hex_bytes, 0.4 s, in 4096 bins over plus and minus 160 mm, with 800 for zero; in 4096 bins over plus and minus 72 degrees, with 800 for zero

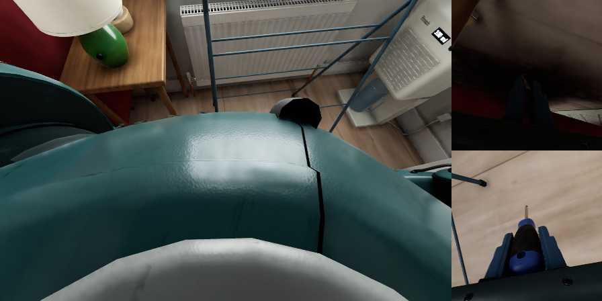R 388 712 148, 44 88 17, 6 16 -99, 33. L -518 798 278, -72 69 -6, 17 9 -98, 9. Base. Head 18 69. Camera 918, 0 93 36, 100 0 0

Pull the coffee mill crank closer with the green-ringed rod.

800800800800800800FFF7F48678027B97F97C9FFF800800800800800
